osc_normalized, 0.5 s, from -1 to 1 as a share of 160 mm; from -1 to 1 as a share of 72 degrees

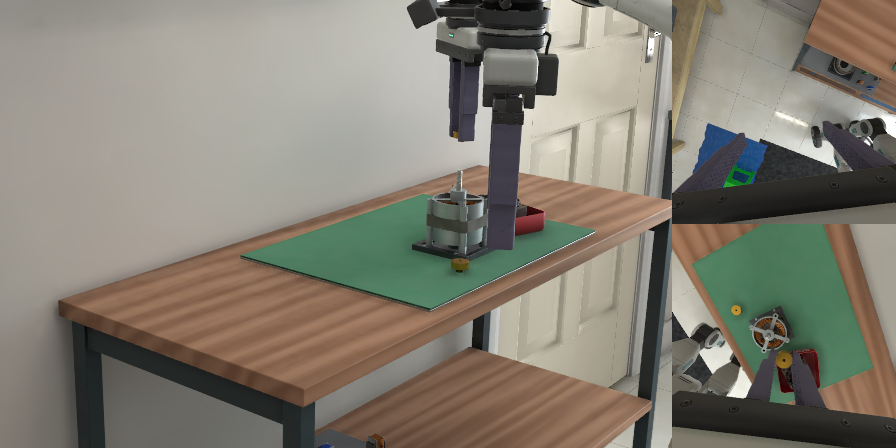R 460 -238 988, -1 0 -100, 43 -90 0, 25. L 408 447 1045, 0 0 -100, 0 -100 0, 128. Base. Camera 432 1514 1343, 12 -95 -28, -99 -13 2

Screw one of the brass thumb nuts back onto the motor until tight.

[0.053, -0.002, -0.370, -0.001, -0.001, 0.102, 1.00, 0.000, 0.000, 0.000, 0.000, 0.000, 0.000, -1.00, 0.000, 0.000, 0.000]
